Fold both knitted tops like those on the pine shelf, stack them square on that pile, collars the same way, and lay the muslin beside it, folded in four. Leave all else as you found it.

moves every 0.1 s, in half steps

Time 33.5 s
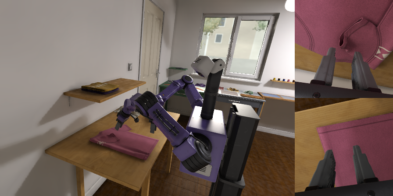C517 R521636499496600501461500408033e581556553 L458636501463590523460507408030e502557414

R507484595503500505500 L536490437488500486500
R500486589505500506500 L539492445488500486500
R496488587505500506500 L547492450488498486500
R488490580505500506500 L552494456488498486500
R484494571504500504500 L550496462489500487500e502488477
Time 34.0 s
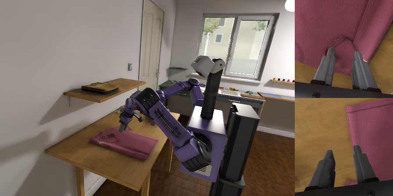C517 R521632519491600503461499408033e596561559 L468634489473595515461503408030e503551405

R487496545e517504503 L534500474491500491500e479512475
R493498521501500502500e508498498 L516500487e457538472
Le445556471
Le446564473
Le450570476
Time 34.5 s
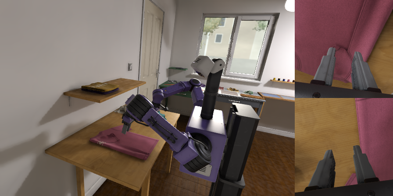C517 R519632525490599504462499408033e599562560 L472634486477597511461501408030e495558399

R496500506503500501500 L507500496499500498500e462558481
R485498523502500504500 L527500487495500494500
R470498538504500507500 L552500479493500490500
R456500547504500513500 L571502480491500487500
R442504549508500516500 L582504486493500486500
